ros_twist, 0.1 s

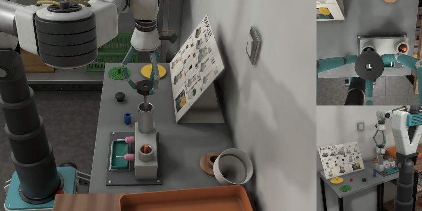R 456 -151 222, 1 0 -100, -57 -82 0, 53, tips 0 -33 199, 29 16 199, -28 16 199. Camera 397 -1047 897, 9 76 -64, 100 -9 3

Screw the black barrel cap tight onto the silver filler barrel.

twist: {linear: {x: 0.003, y: 0.004, z: -0.044}, angular: {x: 0.09, y: -0.05, z: 0.00}}
gripper: {position: 0.038}
thumb: {thumb_x: 0.000, thumb_y: 0.000, thumb_z: 0.000}
index: {index_x: 0.000, index_y: 0.000, index_z: 0.000}
middle: {middle_x: 0.000, middle_y: 0.000, middle_z: 0.000}
